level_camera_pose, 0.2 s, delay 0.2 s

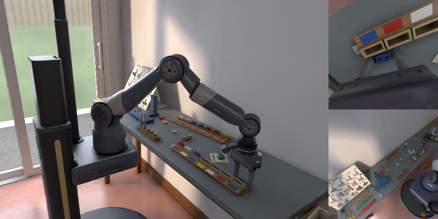R 305 552 812, -1 100 0, -47 0 89, 60. Base. Camera 570, 1 32 95, 100 -2 0
R576638453499600500453500589060 B500500500

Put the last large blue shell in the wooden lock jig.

R576639453500600500453500589060
